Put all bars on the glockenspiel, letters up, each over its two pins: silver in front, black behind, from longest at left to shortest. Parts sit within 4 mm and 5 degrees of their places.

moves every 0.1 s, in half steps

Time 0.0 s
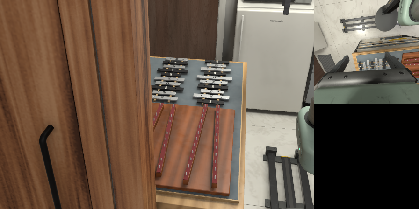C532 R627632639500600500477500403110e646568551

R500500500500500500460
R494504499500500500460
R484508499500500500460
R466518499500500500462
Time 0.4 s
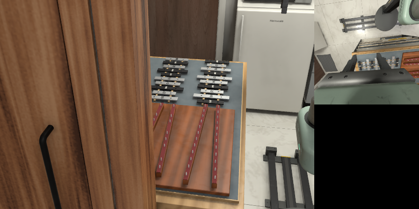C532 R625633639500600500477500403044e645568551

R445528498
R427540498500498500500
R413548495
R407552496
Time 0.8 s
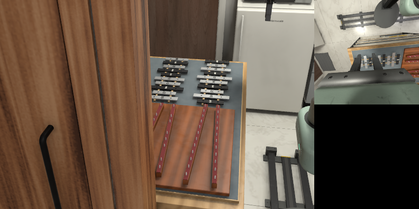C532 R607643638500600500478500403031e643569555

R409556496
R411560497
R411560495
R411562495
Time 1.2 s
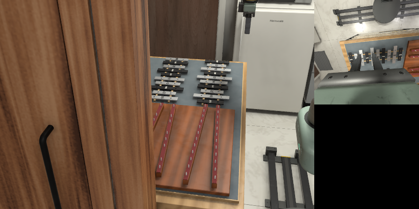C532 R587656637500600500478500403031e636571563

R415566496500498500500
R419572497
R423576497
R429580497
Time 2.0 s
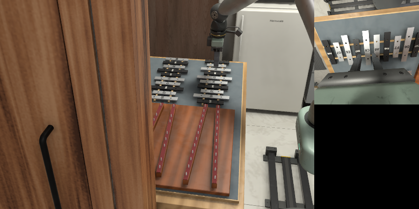C532 R558693635500600500479500402031e616585584

R484572499
R494548501
R498524500
R500508500
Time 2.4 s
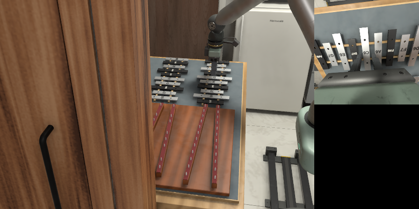C532 R556702635500600500479500402031e612590588

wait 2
R500500500
hold
R502500500
R506500501500498500500
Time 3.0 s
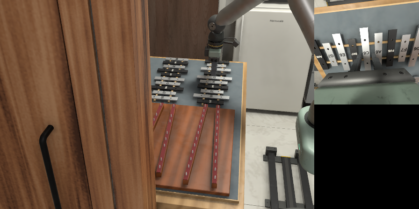C532 R557702635500600500479500402031e612590588

R506508501
R502520498
R500528498
R500528500
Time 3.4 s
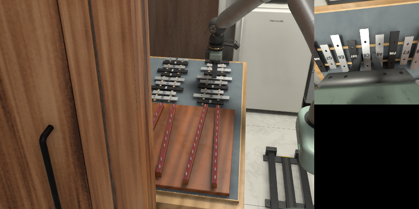C532 R557706635500600500480500402031e611591589

R500520500
R500512500
hold
R500502500
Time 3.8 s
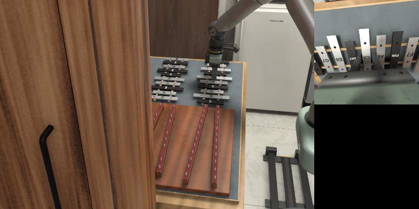C532 R557709635500600500480500402031e610592590

R500500500500500500497
hold
R500500500500500500497
hold
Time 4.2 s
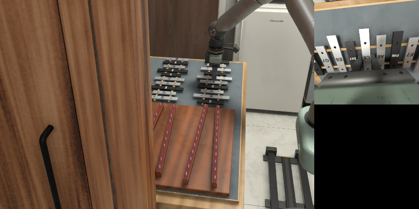C532 R557709635500600500480500402025e610592590

R500500500500500500497
hold
R500500500500500500497
hold
R500498500
R500488500
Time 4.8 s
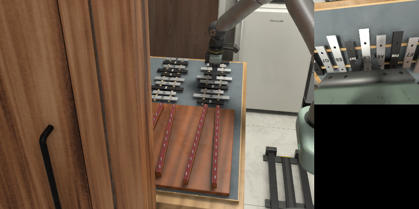C532 R557709635500600500480500402023e610592590

R500472500
R500448498
R498432489
R493430459
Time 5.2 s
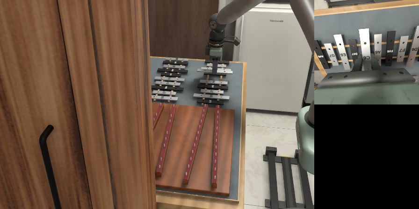C532 R557699634500600500480500402023e613588586

R487438430
R481464408
R479490399
R480500395
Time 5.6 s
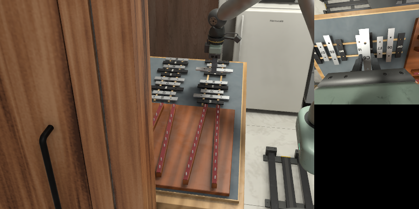C532 R554690615500600500480500402023e616580574

R480500395
R480500395
R478500395
R478498393
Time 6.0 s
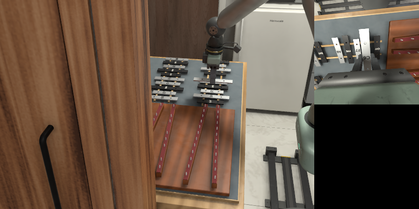C532 R549690592500600501480501402023e615576563

R480500393
R480500395
R480500395
R478500395
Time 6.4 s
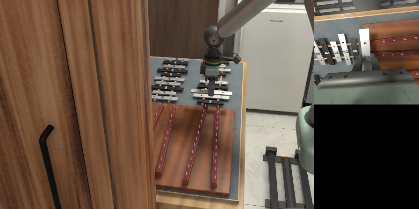C532 R545690568500600501480500402023e614575555

R478500395e489502477
R480498395
R480498395
R478500395
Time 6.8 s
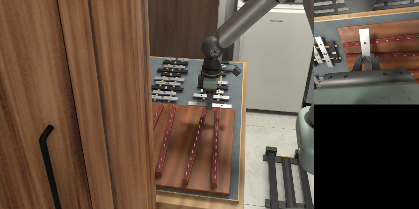C532 R540690544500600501480500402023e611575549

R478502395
R480500395
R480498395
R480500395
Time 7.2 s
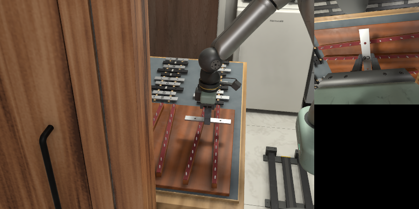C532 R536690524500600500480500402023e605577542

R478500393
R480500393
R480500395
R480500395
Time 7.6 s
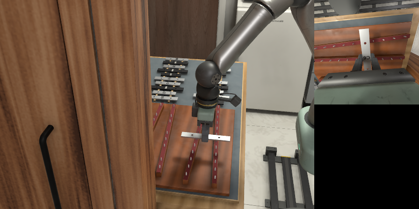C532 R531690497500600501480500402023e597582533

R478502395
R480506395e458534458
R481514402
R484526425
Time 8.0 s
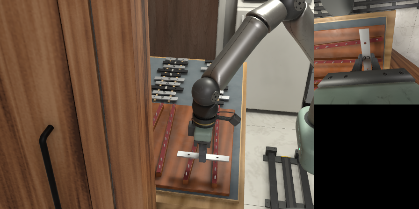C532 R527692474500600500480500402023e589589523

R490532451
R495524478
R497512493
hold
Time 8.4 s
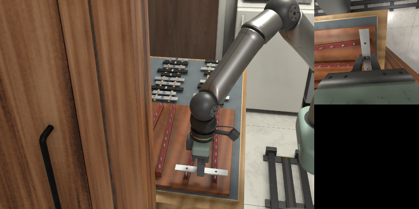C532 R525697467500600500480500402023e585594519

hold
hold
R500506500
R498514500500502500500
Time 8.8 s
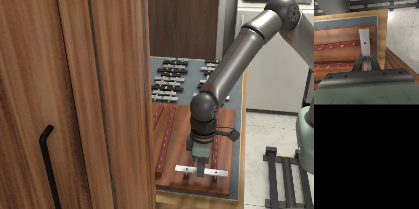C532 R525698467500600500480500402023e585594519

R498520500
R500520500
R500514500
R500508500
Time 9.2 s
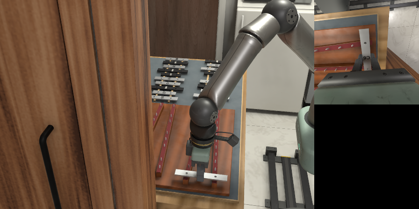C532 R525702467500600500479500402023e583595518

R500504500
hold
hold
R500500500500500500503
hold
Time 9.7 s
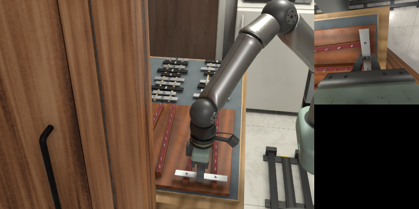C532 R525702467500600500479500402024e583596518

hold
R500490502
R499478504
R501460513
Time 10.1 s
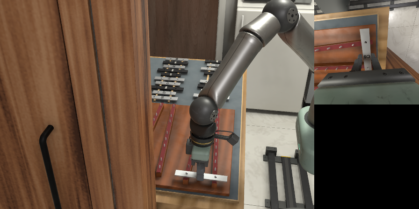C532 R525700467500600500479500402026e584595518

R505448526
R512456556
R516472585500500498505
R519488598
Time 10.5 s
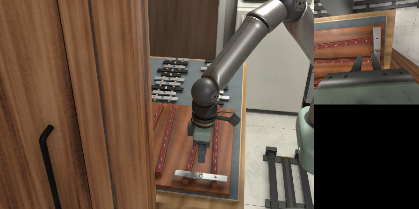C532 R527691479500600500479500402032e591587526

R521498601500500500500
R520500603
R519500602
R519500600
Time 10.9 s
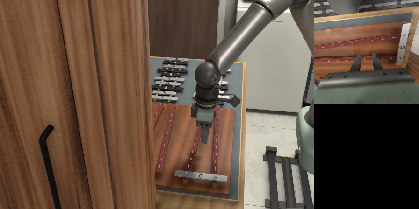C532 R532690502500600500479500402031e599581536

R519500600
R519500600
R520500603
R520500603
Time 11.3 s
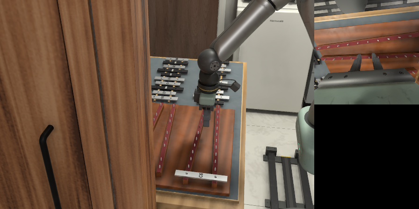C532 R536690525500600500479500402031e606577543

R519500600e525492536
R519500600
R519500602
R519500600
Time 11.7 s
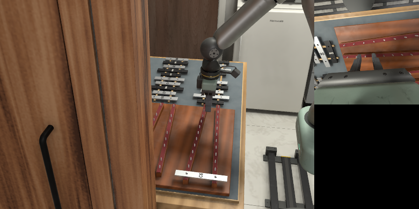C532 R540690545500600500479500402031e611575551

R519500600
R519500600
R519500602
R519502600
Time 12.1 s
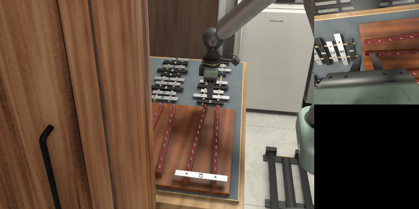C532 R544690570500600500479500402031e614575557

R519506600
R518522594
R517542582
R509552553
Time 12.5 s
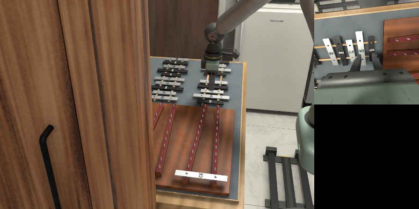C532 R548696591500600500479500402031e613578566

R503550525
R503532507
R502514500
R500504500
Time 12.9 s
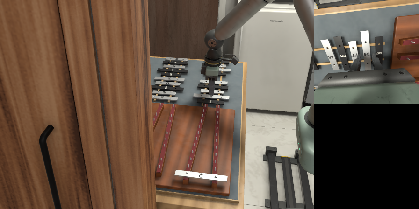C532 R549703594500600500479500402031e609581570

R498502500
hold
hold
R500510500
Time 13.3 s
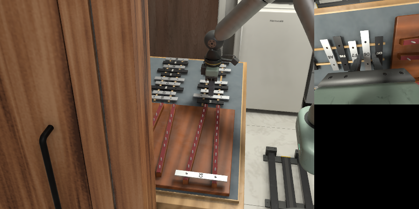C532 R549703594500600500479500402031e609582570

R500520500500498500500
R500524500
R500522500
R500516500
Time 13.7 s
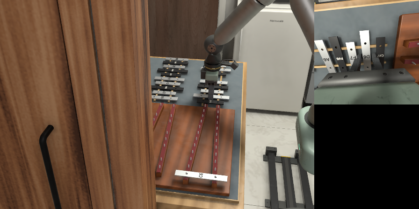C532 R549709594500600500480500402031e606584571

R500510500
hold
hold
R500500500500500500497
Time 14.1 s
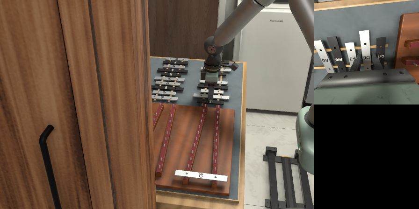C532 R549709594500600500480500402031e606584572

hold
R500500500500500500497
hold
R500500500500500500497
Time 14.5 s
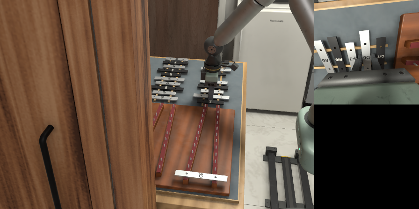C532 R549709594500600500480500402023e606584572

hold
R500500500500500500497
hold
R500498500
R500488500
R500476500
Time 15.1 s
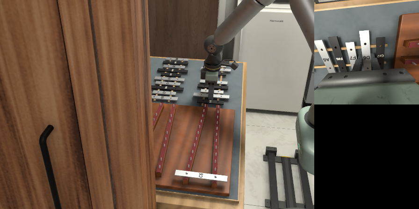C532 R549708594500600500480500402023e606584571

R500454498
R498434491
R493428466
R487436436
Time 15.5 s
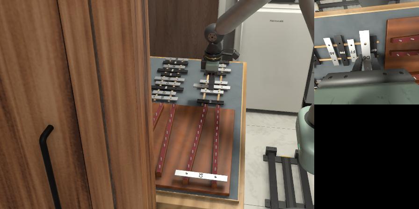C532 R548694589500600500480500402023e612578565

R484462413
R481486402e503490468
R480498397
R480500395
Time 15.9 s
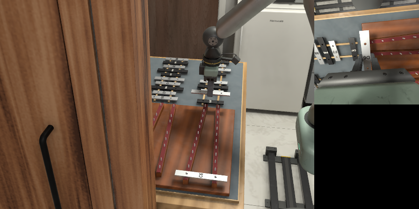C532 R544690567500600501480501402023e614575557

R480500395
R480500395
R480500395
R480500397
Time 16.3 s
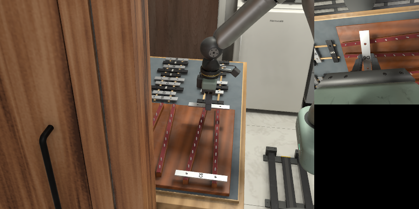C532 R539690543500600501480501402023e611575550

R480500397
R480500397
R482500396
R482500396
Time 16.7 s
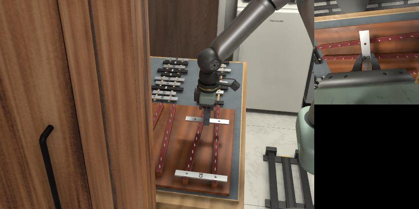C532 R535690520500600501480501402023e605577543

R480500397
R480500397
R480500397e464520468
R480500395e463524465
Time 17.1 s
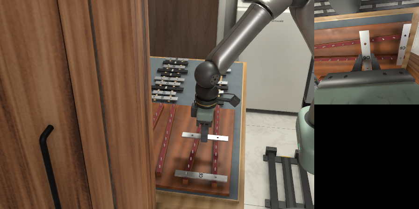C532 R531690497500600501480501402023e598581535

R480506397
R483514402
R486524425
R490532451
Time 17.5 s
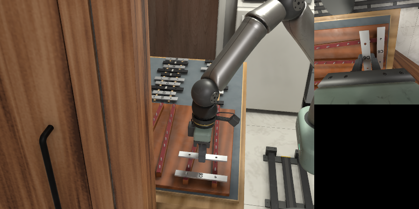C532 R527694478500600501480501402023e589588525

R495524476
R500512492
R500504500
R500502500
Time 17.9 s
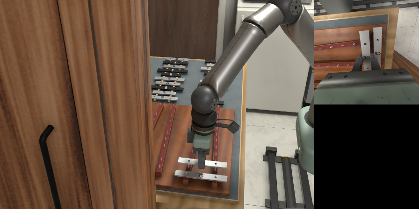C532 R527697476500600500480500402023e587590523

R500500500500502500500
hold
hold
R500506500
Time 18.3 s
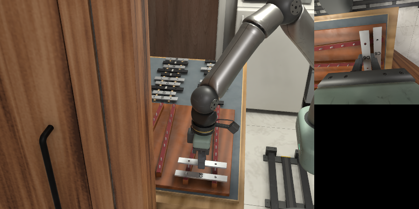C532 R527697476500600500479500402023e587590523

R500514502
R500518502
R500520500
R500516498
